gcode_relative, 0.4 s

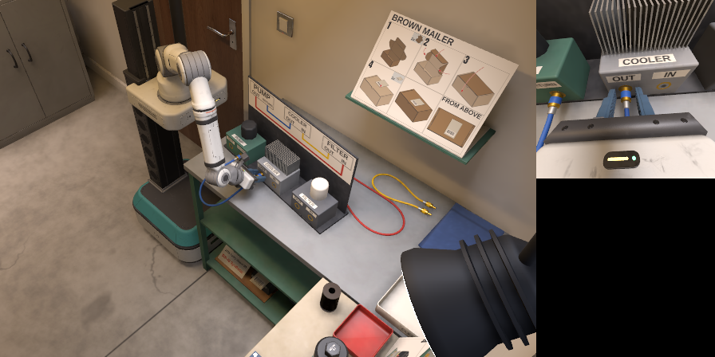R 564 -32 50, 10 82 -56, 99 -12 0, 34. Base. Camera 1383 -903 1374, -44 50 -75, 73 68 2

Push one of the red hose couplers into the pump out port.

G91 G1 X-1.0 Y-6.5 Z10.6 A0.0 B0.0 C0.3 S34.3
